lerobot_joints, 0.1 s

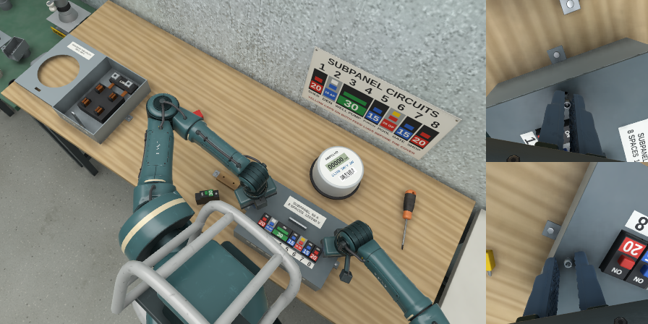R joints 96 31 -106 111 -90 76 -153, 396 -90 910, 0 0 -100, -80 60 0, 18. L joints 83 56 -91 136 79 -84 154, 320 169 921, 6 -6 -100, 95 -29 8, 8. Torso joints 391. Base. Camera 52 -62 1977, 28 31 -91, 76 -65 1
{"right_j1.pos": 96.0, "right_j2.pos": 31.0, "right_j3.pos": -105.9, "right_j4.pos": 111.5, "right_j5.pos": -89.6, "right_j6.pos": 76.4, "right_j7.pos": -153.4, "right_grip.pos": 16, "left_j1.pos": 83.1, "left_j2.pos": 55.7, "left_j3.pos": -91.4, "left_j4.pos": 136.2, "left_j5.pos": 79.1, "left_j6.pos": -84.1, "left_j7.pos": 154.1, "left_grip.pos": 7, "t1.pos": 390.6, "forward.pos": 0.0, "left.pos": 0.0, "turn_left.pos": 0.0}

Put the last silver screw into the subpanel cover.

{"right_j1.pos": 96.0, "right_j2.pos": 31.1, "right_j3.pos": -105.9, "right_j4.pos": 111.5, "right_j5.pos": -89.6, "right_j6.pos": 76.4, "right_j7.pos": -153.4, "right_grip.pos": 16, "left_j1.pos": 82.7, "left_j2.pos": 55.7, "left_j3.pos": -91.7, "left_j4.pos": 136.1, "left_j5.pos": 78.7, "left_j6.pos": -83.9, "left_j7.pos": 154.0, "left_grip.pos": 0, "t1.pos": 390.6, "forward.pos": -0.1, "left.pos": 0.1, "turn_left.pos": 0.0}
